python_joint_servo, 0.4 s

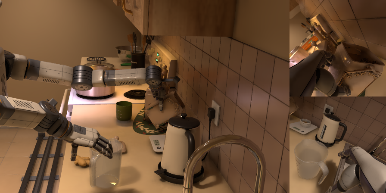R joints -51 116 36 137 -147 39 -80, 473 -181 168, 15 30 -94, 98 10 19, 96, tips 15 -12 123, 21 106 124, 4 106 125, -13 107 122, -28 104 102. L joints 74 20 -50 39 7 -91 85, 759 412 145, 10 15 -98, -22 -96 -17, 88, tips 20 -1 124, 19 -107 122, 4 -100 125, -14 -98 122, -27 -96 106. Torso joints 778. Base. Camera 580 -1240 704, 5 95 -30, 100 -5 4
right.servo_j([-0.884, 2.031, 0.631, 2.393, -2.562, 0.683, -1.394])
right.gripper.move(0.096)
right.move_thumb(0.015, -0.012, 0.123)
right.move_index(0.021, 0.106, 0.124)
right.move_middle(0.004, 0.106, 0.125)
right.move_ring(-0.013, 0.107, 0.122)
right.move_little(-0.028, 0.104, 0.102)
left.servo_j([1.283, 0.352, -0.867, 0.678, 0.120, -1.583, 1.483])
left.gripper.move(0.088)
left.move_thumb(0.020, -0.001, 0.124)
left.move_index(0.019, -0.107, 0.122)
left.move_middle(0.004, -0.100, 0.125)
left.move_ring(-0.014, -0.098, 0.122)
left.move_little(-0.027, -0.096, 0.106)
torso.move(0.778)
base.move(0.000, 0.000, 0.000)

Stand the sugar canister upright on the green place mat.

right.servo_j([-0.881, 2.025, 0.629, 2.400, -2.564, 0.687, -1.395])
left.servo_j([1.228, 0.363, -0.859, 0.719, 0.105, -1.517, 1.536])
left.gripper.move(0.073)
left.move_thumb(0.018, -0.042, 0.118)
left.move_index(0.019, -0.094, 0.126)
left.move_middle(0.006, -0.081, 0.124)
left.move_ring(-0.013, -0.094, 0.123)
left.move_little(-0.028, -0.098, 0.105)
